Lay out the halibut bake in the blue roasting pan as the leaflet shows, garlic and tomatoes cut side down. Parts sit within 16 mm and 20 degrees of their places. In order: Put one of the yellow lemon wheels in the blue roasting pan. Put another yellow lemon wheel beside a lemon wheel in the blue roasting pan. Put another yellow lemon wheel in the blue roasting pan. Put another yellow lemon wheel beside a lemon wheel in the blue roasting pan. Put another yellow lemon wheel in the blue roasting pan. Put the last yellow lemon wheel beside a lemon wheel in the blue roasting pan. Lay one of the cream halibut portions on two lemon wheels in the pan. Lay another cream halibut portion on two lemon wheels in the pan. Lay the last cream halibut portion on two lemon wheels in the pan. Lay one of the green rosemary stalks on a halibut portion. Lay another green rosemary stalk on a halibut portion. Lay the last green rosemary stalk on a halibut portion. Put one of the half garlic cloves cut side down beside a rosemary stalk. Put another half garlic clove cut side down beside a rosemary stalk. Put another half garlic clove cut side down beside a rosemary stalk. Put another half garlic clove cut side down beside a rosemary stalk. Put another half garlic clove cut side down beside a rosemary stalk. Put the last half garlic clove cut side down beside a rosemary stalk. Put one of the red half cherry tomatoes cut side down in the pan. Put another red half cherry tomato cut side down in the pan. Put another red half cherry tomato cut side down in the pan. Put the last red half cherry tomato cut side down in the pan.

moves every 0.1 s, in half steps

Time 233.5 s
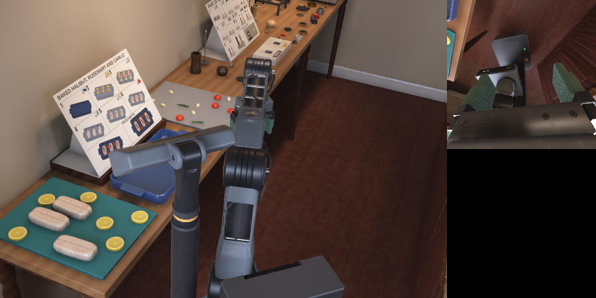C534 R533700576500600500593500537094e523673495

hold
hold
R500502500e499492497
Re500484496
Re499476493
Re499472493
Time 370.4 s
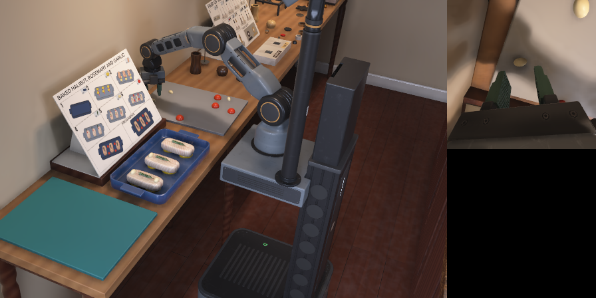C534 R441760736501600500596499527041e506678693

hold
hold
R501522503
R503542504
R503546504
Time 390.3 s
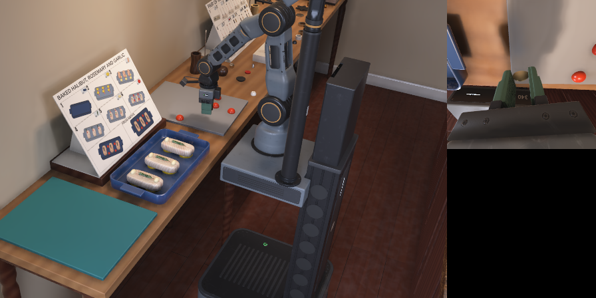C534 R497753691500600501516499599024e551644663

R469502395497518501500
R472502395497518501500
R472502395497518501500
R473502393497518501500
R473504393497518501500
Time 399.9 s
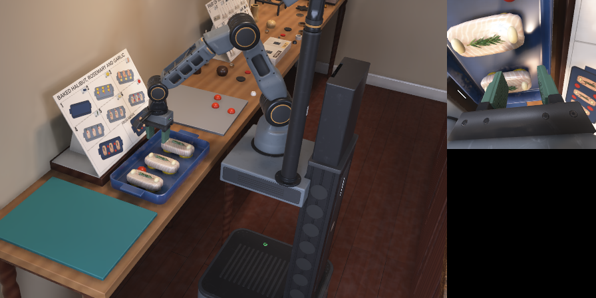C534 R458753644500600500409500541049e524653651

R545500603
R545500603
R547502604
R547502604
R547500604
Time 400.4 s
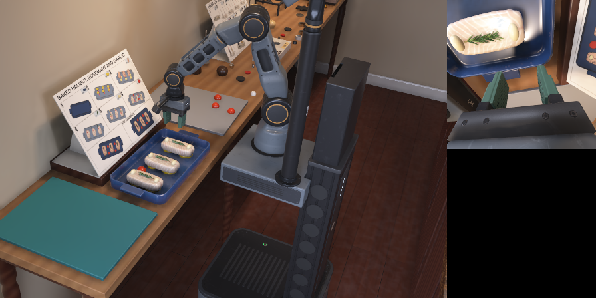C534 R470753670500600500409500541049e534649660

R545500603
R545500603
R545502603
R545502603
R545500603
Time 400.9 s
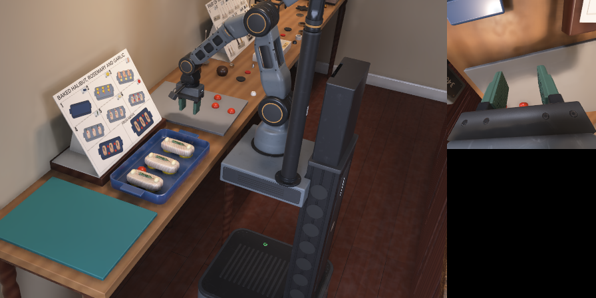C534 R482753697500600500409500541049e539647667

R547500604
R547500604
R545502603
R545502603
R546502605
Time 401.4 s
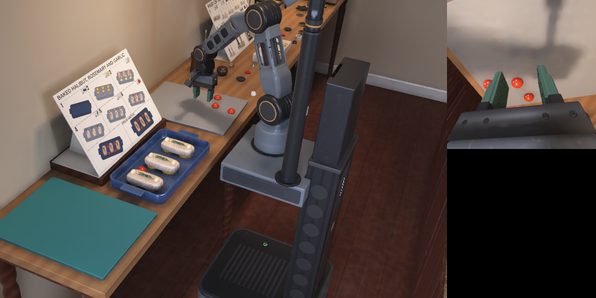C534 R495753723500600500409500541049e541648676

R546502605
R544504604
R545508603
R542516599
R532534571
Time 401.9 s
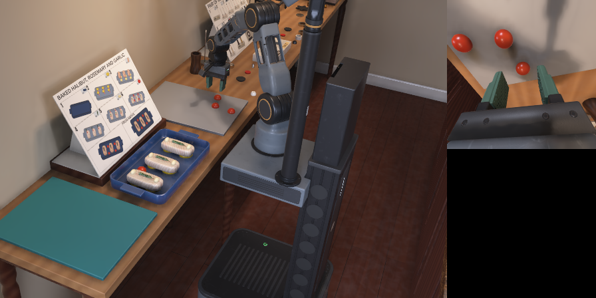C534 R507755748500600500409500541049e541653689

R517546542
R505532516
R502512505
hold
hold
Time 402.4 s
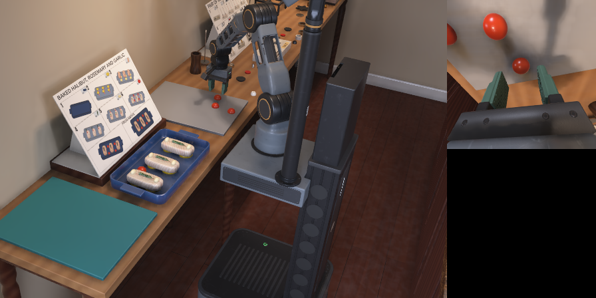C534 R509761752500600500409500541049e540656694

R500524500
R501544498
R501544498
R501530498
R500516500
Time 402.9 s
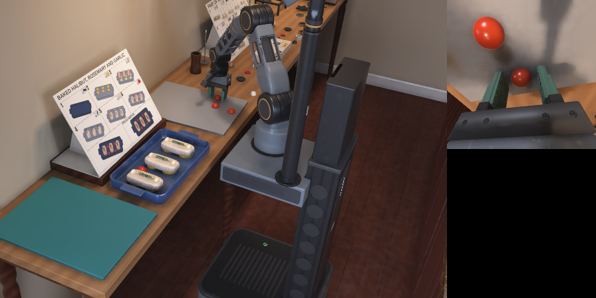C534 R509769751500600500409500541049e538659698

R500506500
hold
R500498500500500500476
hold
hold
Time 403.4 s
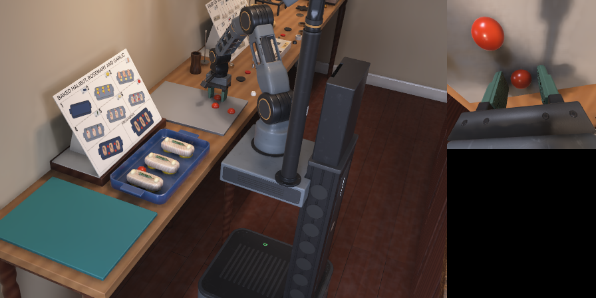C534 R509769751500600500409500541048e538659698

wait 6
R500500500500500500494
hold
hold
hold
hold
